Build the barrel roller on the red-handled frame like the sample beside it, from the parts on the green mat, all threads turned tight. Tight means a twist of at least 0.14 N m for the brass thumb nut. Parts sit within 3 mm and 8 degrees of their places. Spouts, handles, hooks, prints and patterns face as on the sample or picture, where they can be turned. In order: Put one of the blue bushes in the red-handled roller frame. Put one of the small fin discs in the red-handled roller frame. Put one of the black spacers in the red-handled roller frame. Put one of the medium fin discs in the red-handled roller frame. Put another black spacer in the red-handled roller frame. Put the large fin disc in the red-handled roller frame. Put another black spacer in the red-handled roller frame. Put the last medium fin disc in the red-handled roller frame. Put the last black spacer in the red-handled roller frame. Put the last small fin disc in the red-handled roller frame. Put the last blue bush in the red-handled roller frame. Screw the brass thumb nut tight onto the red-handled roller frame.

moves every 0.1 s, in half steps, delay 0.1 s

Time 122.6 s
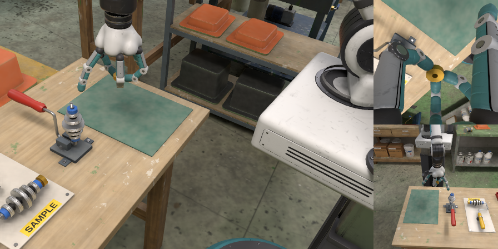C540 R470629438501600500575500434023t500480632i596469643m511515632r488516632l411471645e542497417

R420508442499472503500t500505497
R434504451501472502500m497496497
R449502462500474500500t500505496r504495496
R469500475498478501500t500506496m496496496
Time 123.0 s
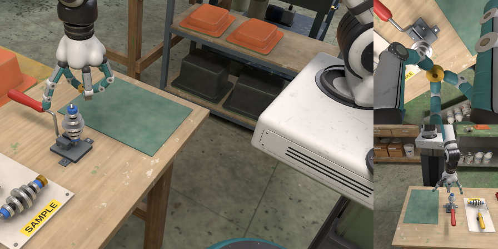C540 R452631425500600501587500451023t500480632i599468641m511515632r488516632l411471645e532505413

R481500487499484503500
R493498494499492503500
Rm496496497
hold
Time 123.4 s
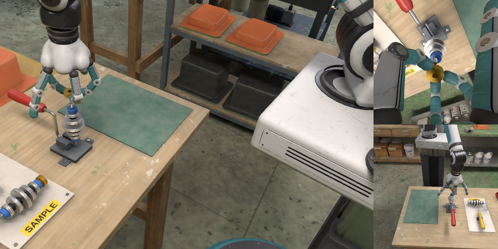C540 R447631421500600500593500462023t500480632i599468641m511515632r488516632l411471645e529508411

hold
R503506501
R505516502
R505520502
